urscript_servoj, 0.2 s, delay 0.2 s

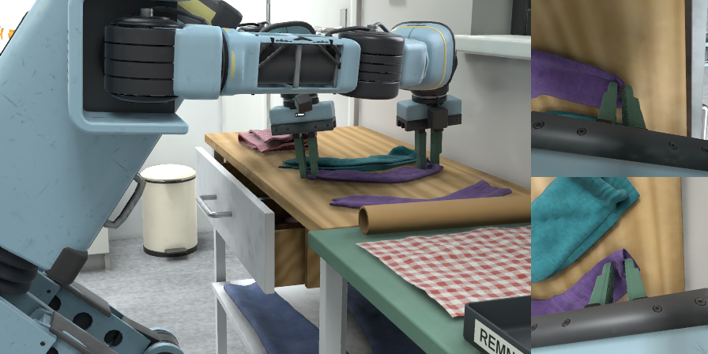R joints 121 -6 -87 46 85 -82 -38, 642 57 796, 9 11 -99, 100 -1 9, 17. L joints 120 26 -89 125 79 -89 -19, 402 50 794, 11 -6 -99, -88 46 -13, 9. Torso joints 285. Base. Camera -18 -1200 1085, 25 94 -22, 97 -26 0
servoj([2.1163, -0.1024, -1.5122, 0.8018, 1.4843, -1.4381, -0.6674]) # right
rq_move(216) # right
servoj([2.0949, 0.4559, -1.5579, 2.1743, 1.3805, -1.5471, -0.3326]) # left
rq_move(234) # left
set_torso([0.285])
set_base([0.000, 0.000, 0.0000])

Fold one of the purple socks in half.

servoj([2.1089, -0.0779, -1.5164, 0.8612, 1.4743, -1.4309, -0.6311]) # right
rq_move(244) # right
servoj([2.0907, 0.4420, -1.5618, 2.1335, 1.3602, -1.5363, -0.3578]) # left
rq_move(255) # left
set_base([0.000, 0.000, -0.0001])
